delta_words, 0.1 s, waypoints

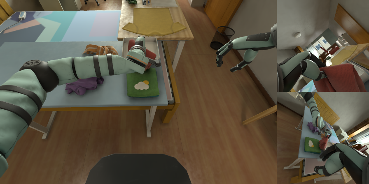R 274 274 278, 0 100 -1, -76 1 64, 26, tips 13 20 105, 18 59 105, 3 59 105. L 21 380 505, 12 79 60, 5 60 -80, 1, tips 6 -31 104, 18 -40 105, 5 -48 108. Base. Head 0 50. Camera 1370, 0 83 55, 100 0 0

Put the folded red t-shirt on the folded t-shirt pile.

R right 0 tipaway 0 open 1t500499500i500501500m500501500 L right 1 down 7 near 20 tipaway 0 close 1t510469485i498518490m499516491 B500500500 E500499
